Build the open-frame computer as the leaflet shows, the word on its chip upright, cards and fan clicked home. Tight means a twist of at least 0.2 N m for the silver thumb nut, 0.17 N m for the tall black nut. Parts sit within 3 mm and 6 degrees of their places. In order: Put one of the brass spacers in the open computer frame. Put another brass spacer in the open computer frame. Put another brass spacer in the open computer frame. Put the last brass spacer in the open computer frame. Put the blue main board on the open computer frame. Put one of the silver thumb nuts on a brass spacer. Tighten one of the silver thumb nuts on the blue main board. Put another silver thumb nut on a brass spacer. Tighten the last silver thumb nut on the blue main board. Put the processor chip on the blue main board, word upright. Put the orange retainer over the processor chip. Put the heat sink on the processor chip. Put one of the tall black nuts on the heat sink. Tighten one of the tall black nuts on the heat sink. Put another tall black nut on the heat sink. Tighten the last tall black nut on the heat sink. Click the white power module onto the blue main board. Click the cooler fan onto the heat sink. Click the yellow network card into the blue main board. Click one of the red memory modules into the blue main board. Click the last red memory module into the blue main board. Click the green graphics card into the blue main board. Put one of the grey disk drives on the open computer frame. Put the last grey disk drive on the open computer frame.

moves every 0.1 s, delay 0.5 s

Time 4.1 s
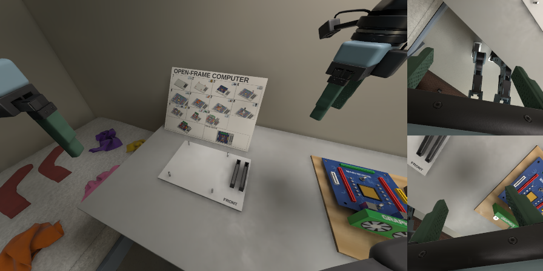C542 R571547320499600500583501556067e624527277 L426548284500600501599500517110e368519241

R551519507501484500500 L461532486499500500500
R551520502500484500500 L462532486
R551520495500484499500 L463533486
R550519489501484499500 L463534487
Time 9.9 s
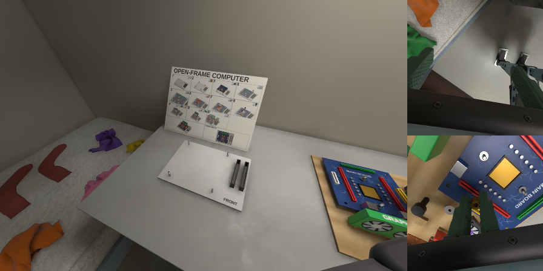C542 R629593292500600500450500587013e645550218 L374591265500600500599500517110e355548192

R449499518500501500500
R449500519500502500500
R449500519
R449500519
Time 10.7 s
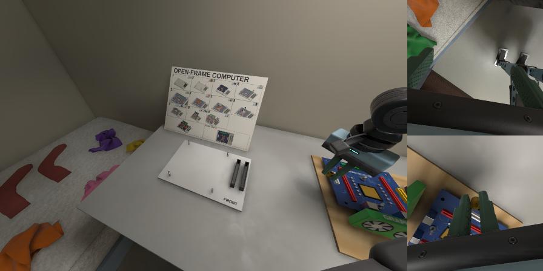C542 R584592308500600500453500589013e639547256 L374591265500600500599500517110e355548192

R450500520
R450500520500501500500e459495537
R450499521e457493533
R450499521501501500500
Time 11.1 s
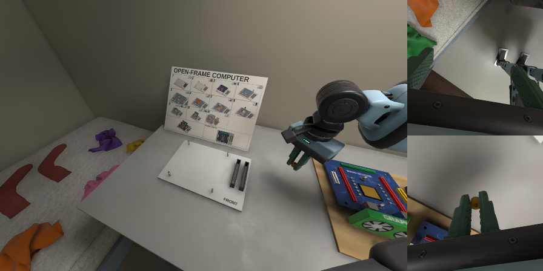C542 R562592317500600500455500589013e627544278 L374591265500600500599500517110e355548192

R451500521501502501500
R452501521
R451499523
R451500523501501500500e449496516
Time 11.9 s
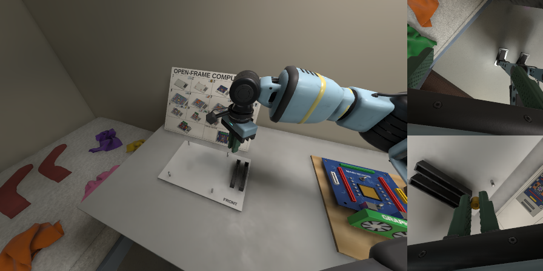C542 R518593336500600500458500591013e588543305 L374592265500600500599500517110e355548192

R460505525501501501500
R466508522501501501500
R476512517501502500500
R484515512
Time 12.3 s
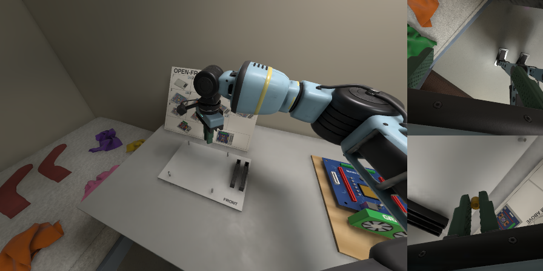C542 R498592347500600499460501592013e563542309 L374591265500600500599500517110e355548192

R493514507
R498511503
R501507502
R501504500
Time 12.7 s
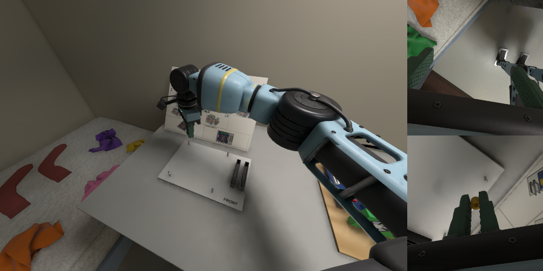C542 R483596356500600499462501592013e541544306 L374591265500600500599500517110e355548192

hold
hold
hold
R501503501
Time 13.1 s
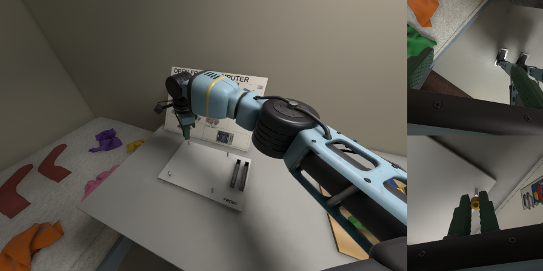C542 R481600358500600500462500593013e536547305 L374591265500600500599500517110e355548192

R502506501
R502508501
R501508500
R500508500
R500509500
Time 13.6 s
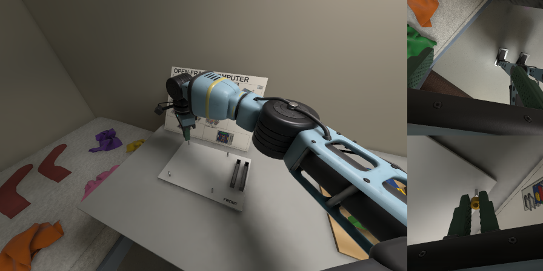C542 R481601358500600500462500593013e536547305 L374591265500600500599500517110e355548192

R500511500
R501512500
R500511500e502502499
R500508500
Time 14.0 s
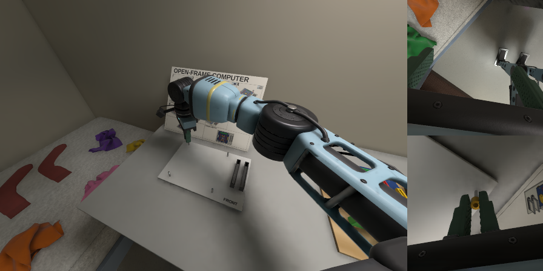C542 R481605358500600500462500593013e537549305 L374591265500600500599500517110e355548192

R500505500
R500503500
R500502500
hold
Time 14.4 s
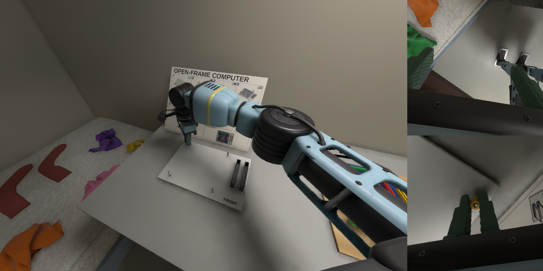C542 R482610358500600500462500593013e537551305 L374591265500600500599500517110e355548192

hold
R500501500500500500510
hold
hold
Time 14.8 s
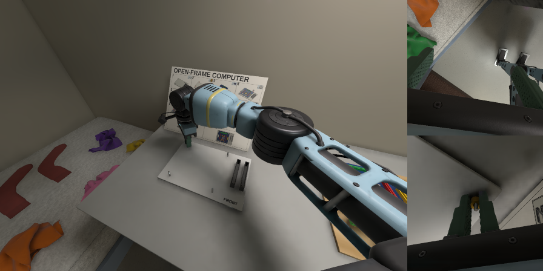C542 R482611358500600500462500593013e537552305 L374591265500600500599500517110e355548192

hold
hold
hold
R500491500
R501481500
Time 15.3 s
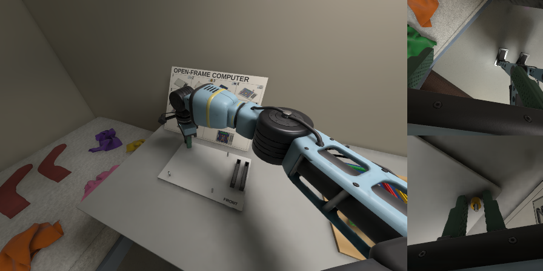C542 R482611358500600500462500593023e537552305 L374591265500600500599500517110e355548192

R505472498500501500500
R513468496
R528472493500502500500
R542481488500503500500e557488509
R550490485500504500500e563490505
R553494485499504500500
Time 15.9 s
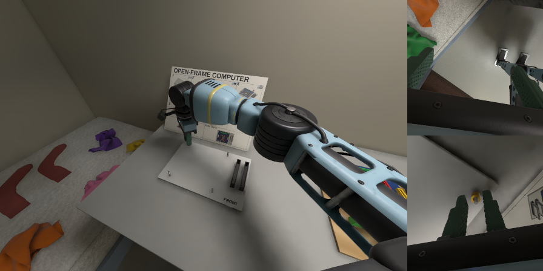C542 R482604358500600500463500593023e539548306 L374591265500600500599500517110e355548192

R553497484499503500500
R554498484499503500500
R554498484499504500500e553498488
R554498485499504500500e551498484
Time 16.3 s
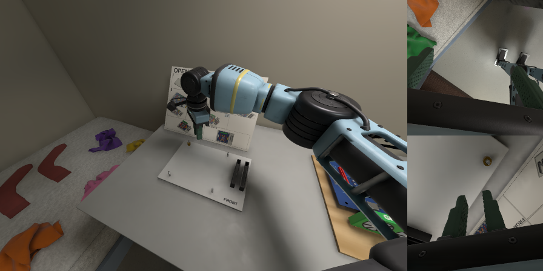C542 R498595353500600501467499594023e561543309 L374591265500600500599500517110e355548192

R554497484499504500500e550498480
R554496484499503500500
R553497485500503499500
R553498485500503499500
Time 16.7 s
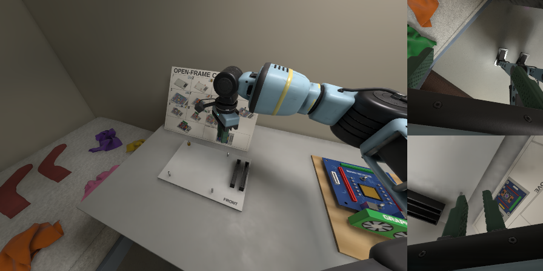C542 R522593346500600501472499596023e586542305 L374591265500600500599500517110e355548192

R553497484499504500500
R553497484499504500500
R553497485500503500500
R554497485500503499500e532500464
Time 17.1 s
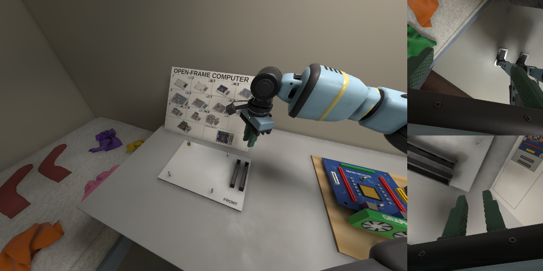C542 R545592339500600501477499597023e607542295 L374591265500600500599500517110e355548192

R553496485499504499500e529499463
R553496484499504500500
R553497484500503500500
R554497485500503500500
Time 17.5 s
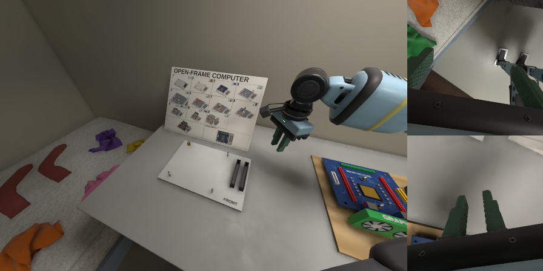C542 R568591332500600501482499598023e624544280 L374591265500600500599500517110e355548192

R553496485500504500500
R553497484500504499500
R553497484500504499500
R553497485499504500500
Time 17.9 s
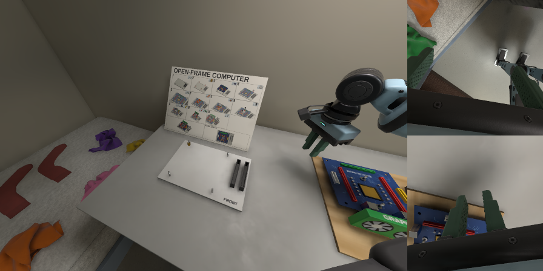C542 R592589324500600500487500599023e636545263 L374591265500600500599500517110e355548192

R553496485499503500500
R553496485500503500500
R553497484500504499500
R552497484500504499500e502506482 Le500499500
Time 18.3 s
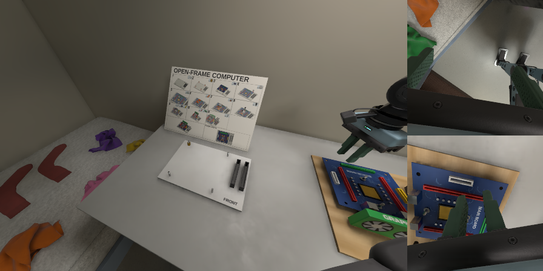C542 R615588317500600501493499600023e642547247 L374591265500600500599500517110e355548192

R552497485500503500500
R553497485500503500500
R553497484500504499500
R553496484500504499500
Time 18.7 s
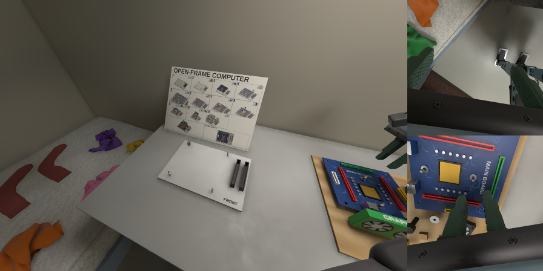C542 R638586310500600500498500600023e644548236 L374591265500600500599500517110e355548192

R553497485500503499500
R552497485500503500500
R549498486500504500500
R545501488500504499500
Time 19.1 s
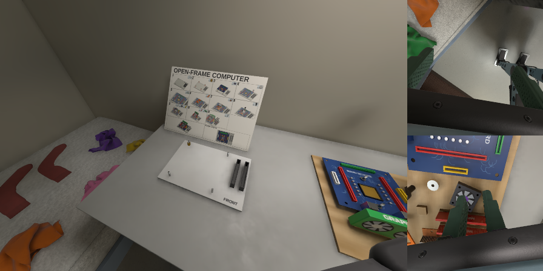C542 R661585303499600500504500600023e645549231 L374591265500600500599500517110e355548192

R538505490500503499500
R530508492500503499500
R520510496500504499500
R512511498500504499500
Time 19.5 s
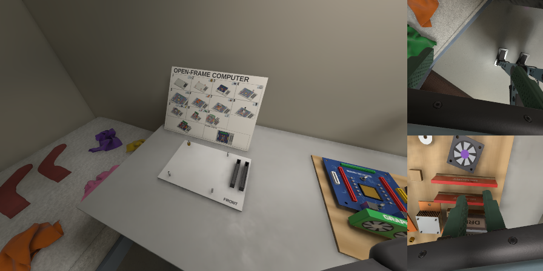C542 R684583296499600500509500600023e645548234 L374591265500600500599500517110e355548192

R505508499
R502503500
hold
hold
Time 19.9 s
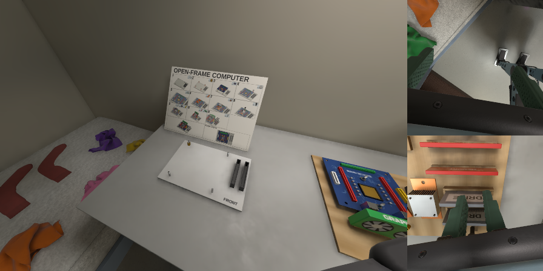C542 R697586292499600500514500599023e644547240 L374591265500600500599500517110e355548192

hold
hold
B499498500
B495493500
B490485500
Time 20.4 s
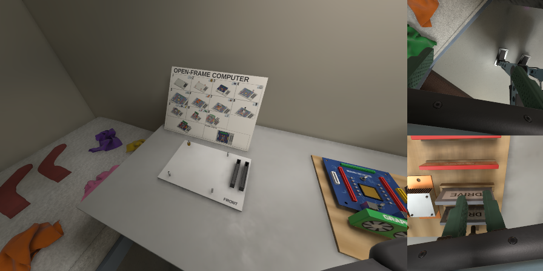C542 R699588292500600500516500599023e644547240 L374591265500600500599500517110e355548192

B486477500
R502501499500500500500 B483471500
R501501500 B482470500
B483473500
B486479500
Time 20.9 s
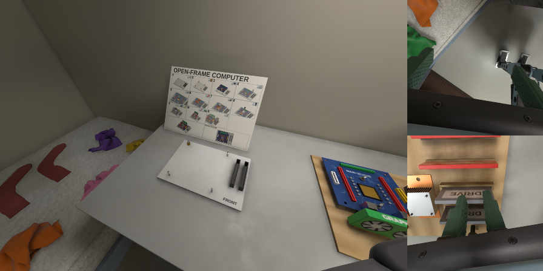C542 R699588292500600500516500599023e646547239 L374591265500600500599500517110e357548191

R499499500 B491486500
B496494500
hold
hold
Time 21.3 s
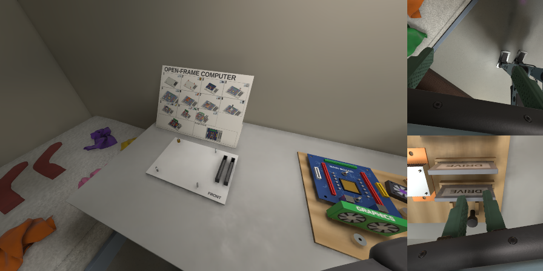C542 R698589292500600500516500599023e645547239 L374591265500600500599500517110e356548191

hold
hold
hold
hold
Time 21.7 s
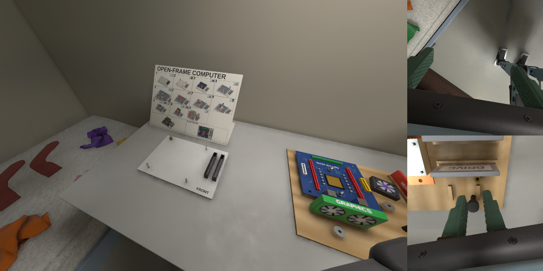C542 R699589292500600500516500599023e643547240 L374591265500600500599500517110e354548192

hold
R500505500
R500510500
R500511500
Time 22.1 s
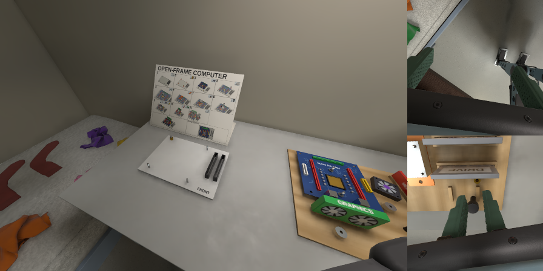C542 R699588292500600500516500599023e644547240 L374591265500600500599500517110e355548192

R500508500
R500505500
R500503500
hold
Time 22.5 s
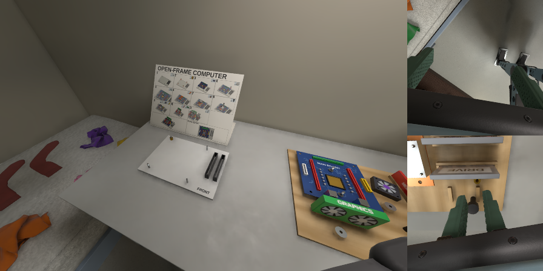C542 R699590292500600500516500599023e644547239 L374591265500600500599500517110e355548192

hold
hold
R501500501500502500500
R502502502500504500500
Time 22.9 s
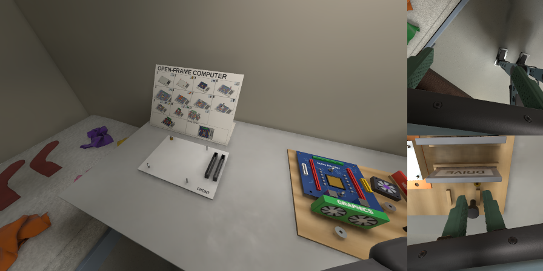C542 R699593292500600500516500599023e644547239 L374591265500600500599500517110e355548192

R502512502500503500500
R501521501
R501522500
R501519500
R500518500
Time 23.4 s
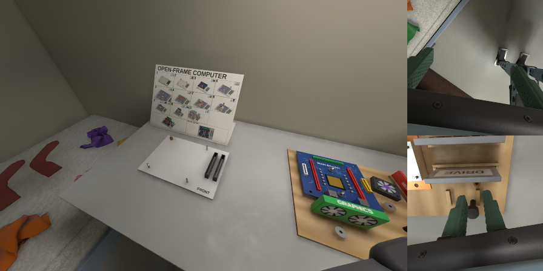C542 R699593292500600500519500598023e644547240 L374591265500600500599500517110e355548192

R500517500
R500516499
R500514499
R500510500
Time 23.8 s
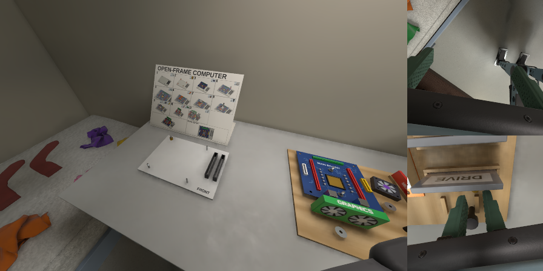C542 R699602293500600500520500598023e644548240 L374591265500600500599500517110e355548192

R500506500
R500503500
R500501500
hold
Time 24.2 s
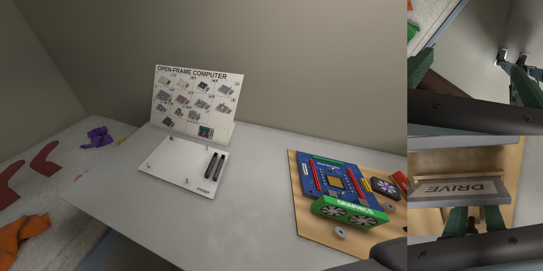C542 R699609292500600500520500598023e644549240 L374591265500600500599500517110e355548192

R500500500500501500488
hold
hold
hold
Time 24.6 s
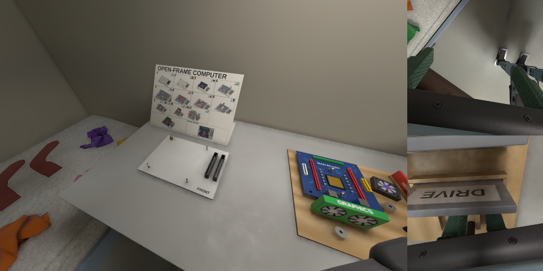C542 R699611292500600500520500598023e644549240 L374591265500600500599500517110e355548192

hold
R500500500500500500497
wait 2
R500491500
R500482500
R500471500
R499462501
R494456503500499500500
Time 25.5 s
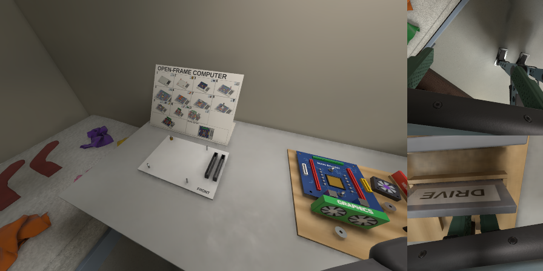C542 R699611292500600500521500598013e644549240 L374591265500600500599500517110e355548192

R487456505
R472468510
R457483516
R450494519e502504487
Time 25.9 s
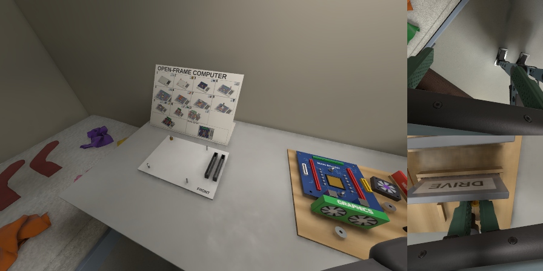C542 R699602292500600500521500598013e644548240 L374591265500600500599500517110e355548192

R448500519e502505491
R447502519500499501500e501503497
R447502519
R447503519
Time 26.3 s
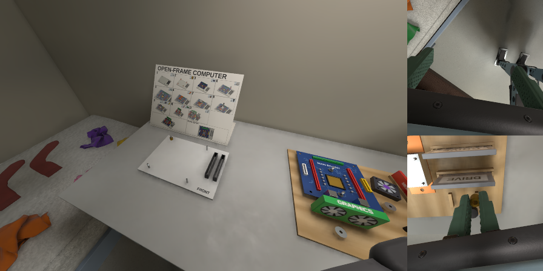C542 R691586296500600500520500598013e644546236 L374591265500600500599500517110e355548192

R447503519
R447503519
R448502518500499501500
R448502518
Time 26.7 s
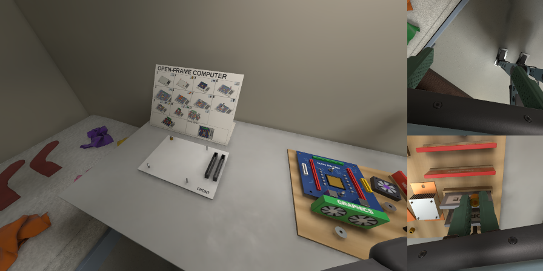C542 R668585304501600500519500598013e645548234 L374591265500600500599500517110e355548192

R448502517
R448502517
R448502517500499500500
R448502517
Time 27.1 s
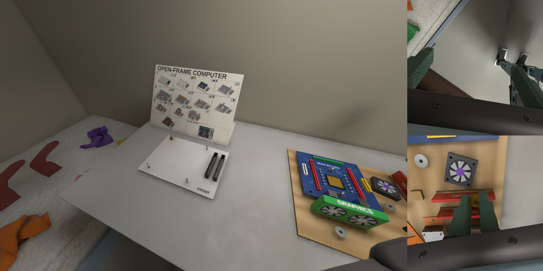C542 R646586312500600500519500598013e644547239 L374591265500600500599500517110e355548192

R448502517
R448502517e487497534
R448502516e484494535
R448501515500499500500
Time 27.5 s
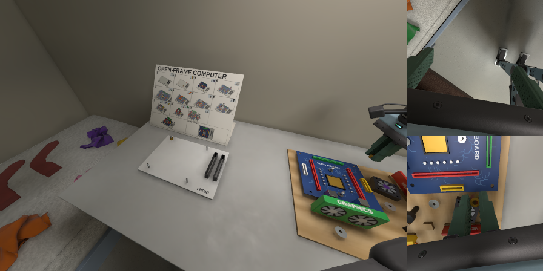C542 R623587320500600500518500598013e642547249 L374591265500600500599500517110e355548192

R448502515
R448502515
R447502515
R447502515e470497534
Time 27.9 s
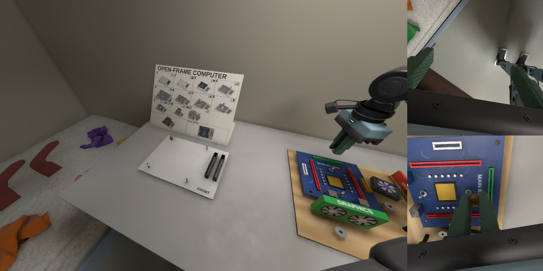C542 R600588328500600500517500598013e636546264 L374591265500600500599500517110e355548192

R448502514e468496532
R448501513500499500500e466498530
R447502513e464499528
R447502512e462499526
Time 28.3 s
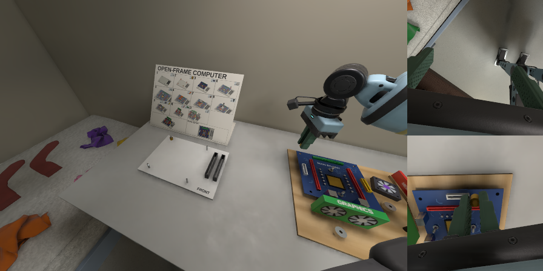C542 R577589335501600500517500599013e625546280 L374591265500600500599500517110e355548192

R447502512e459498524
R447501511
R446501510501499501500
R447503508
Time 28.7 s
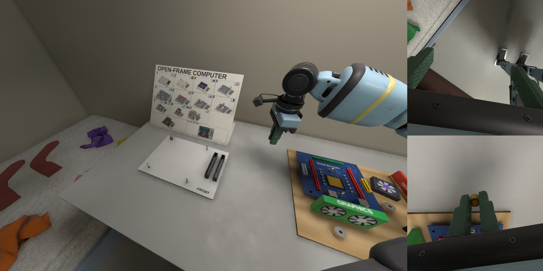C542 R554590341501600500516500599013e609545294 L374591265500600500599500517110e355548192

R449504507500499500500
R454507506
R460510504e463501506
R470513502
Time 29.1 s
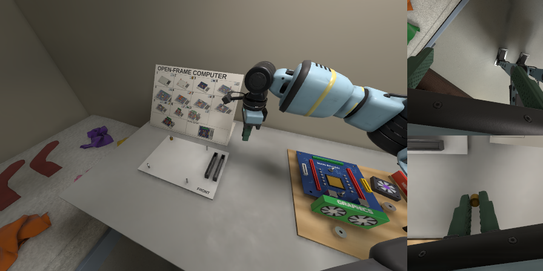C542 R531590346501600500516500599013e590544304 L374591265500600500599500517110e355548192

R480514501
R491514501
R497512501
R499507500
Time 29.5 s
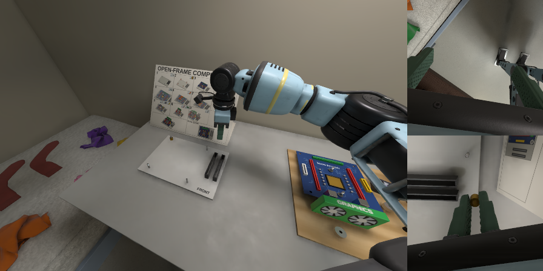C542 R510593350501600499514500599013e571545308 L374591265500600500599500517110e355548192

R500504500
hold
hold
hold
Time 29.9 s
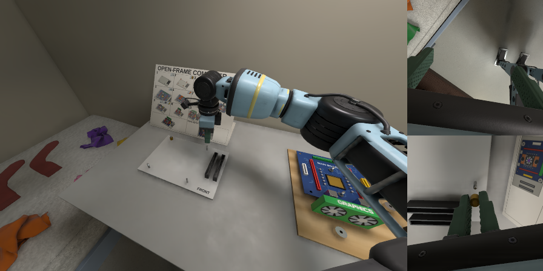C542 R502598350500600500514500599013e566548309 L374591265500600500599500517110e355548192

R500503500
R500507500
R500508500
R500507500
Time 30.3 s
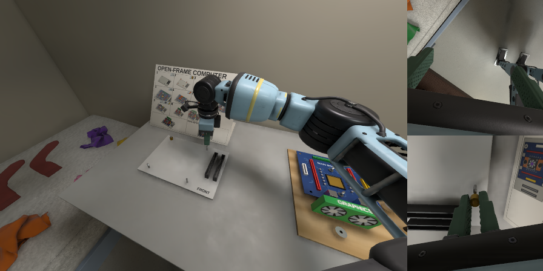C542 R502600350500600500514500599013e566548309 L374591265500600500599500517110e355548192

R500509500
R500510499
R500511500
R500511500
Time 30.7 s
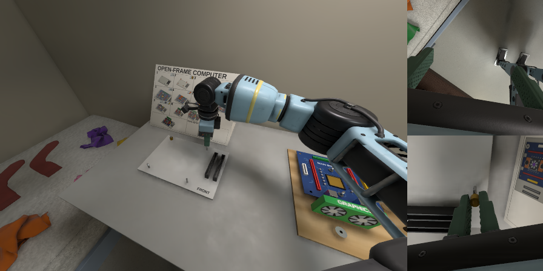C542 R502602350500600500514500599013e566550309 L374591265500600500599500517110e355548192

R500510500
R500508500
R500506500
R500504500
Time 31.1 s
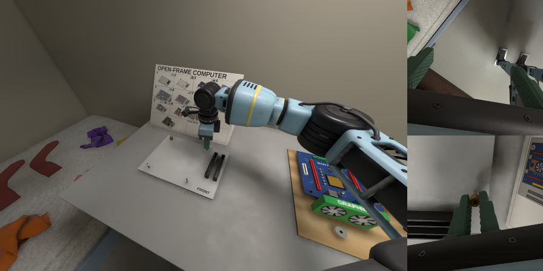C542 R502607350500600500514500599013e566552309 L374591265500600500599500517110e355548192

hold
hold
R500501500500500500510
hold
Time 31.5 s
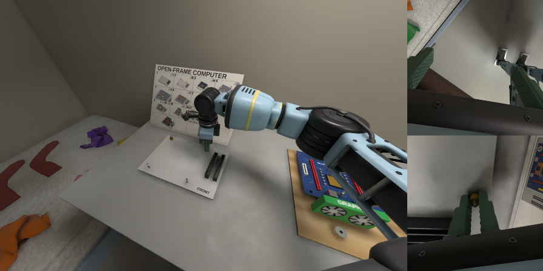C542 R502610350500600500514500599013e566554309 L374591265500600500599500517110e355548192

hold
hold
hold
hold
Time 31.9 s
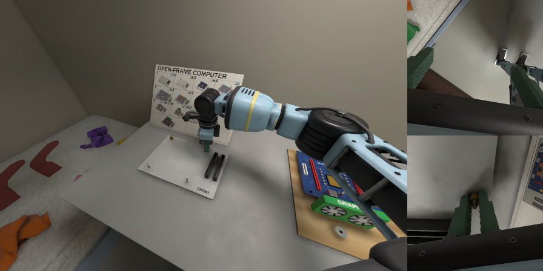C542 R502611350500600500514500599020e566554309 L374591265500600500599500517110e355548192

R500491500
R501482500e500488501
R505473499e506483500
R513469498500501500500
R529474495
R544483491500501500500
